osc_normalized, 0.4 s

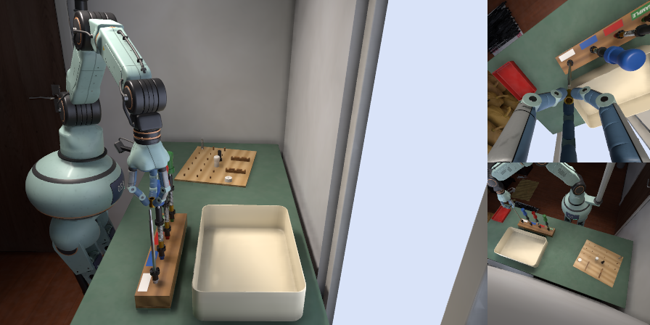R 331 -484 312, -1 -2 -100, 86 51 -2, 10, tips 0 -11 147, 10 6 146, -13 7 146. Base. Camera 525 -1290 776, 3 91 -41, 100 -2 3

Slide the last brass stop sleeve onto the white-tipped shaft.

[-0.035, 0.025, -0.096, -0.021, 0.008, 0.001, 1.00, 0.000, 0.000, 0.000, 0.007, 0.000, 0.008, 0.000, 0.000, 0.000, 0.000, 0.000, 0.000]
